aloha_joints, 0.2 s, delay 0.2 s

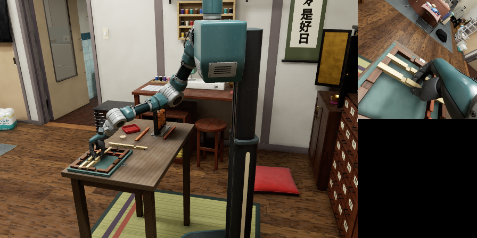R joints 22 22 -44 82 -2 -66 68, 559 -125 790, 0 4 -100, 92 -39 -2, 8, tips 15 35 125, 24 57 126, 7 58 125, -10 43 56, -22 41 51. Torso joints 825. Base. Camera 278 1146 1440, -8 -93 -35, -100 9 -2
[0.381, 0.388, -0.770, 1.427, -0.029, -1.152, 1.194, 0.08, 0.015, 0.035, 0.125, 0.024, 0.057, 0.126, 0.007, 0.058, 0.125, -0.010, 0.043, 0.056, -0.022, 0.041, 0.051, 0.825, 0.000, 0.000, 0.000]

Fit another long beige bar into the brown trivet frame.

[0.395, 0.374, -0.782, 1.393, -0.030, -1.159, 1.176, 0.00, 0.016, 0.043, 0.123, 0.024, 0.053, 0.125, 0.006, 0.055, 0.123, -0.010, 0.043, 0.056, -0.021, 0.041, 0.052, 0.825, 0.000, 0.000, 0.000]
